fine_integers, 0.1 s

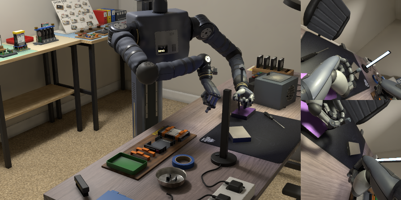R 424 46 76, 1 -40 -92, 93 33 -14, 0, tips 21 44 81, 17 48 125, 6 44 75, -10 40 66, -23 39 60. L 444 203 92, 37 -91 -17, -92 -39 7, 0, tips 20 -36 106, 21 -53 108, 6 -45 62, -10 -43 56, -22 -42 51. Base. Camera 1901 -929 798, -84 40 -36, 43 90 -1
42386,4556,7570,16243,23572,-4886,0,2092,4385,8055,1746,4833,12474,626,4358,7476,-1008,3999,6607,-2259,3885,6013,44418,20301,9197,16580,-10315,13391,0,1964,-3642,10632,2108,-5338,10756,646,-4473,6234,-973,-4295,5617,-2174,-4212,5128,0,0,0

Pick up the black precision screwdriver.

42390,4537,7574,16245,23576,-4888,0,2122,4401,8053,1678,4911,12449,619,4337,7524,-997,3983,6615,-2258,3886,6004,44882,20238,10578,17960,-11355,12211,49,2102,-4295,10374,2086,-4586,10270,646,-4477,6230,-993,-4240,5584,-2137,-4212,5124,15,1,0
